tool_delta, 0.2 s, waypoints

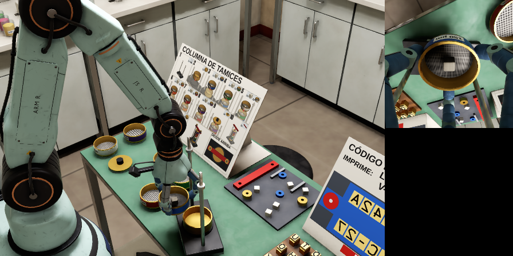R -77 800 785, 0 100 1, 27 -1 96, 73, tips 0 -44 146, 39 22 146, -38 22 146. Base. Camera 922, -2 59 81, 100 4 0

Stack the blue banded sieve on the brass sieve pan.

R463506514500499504485t500512498i484491496m515492497 B500500500
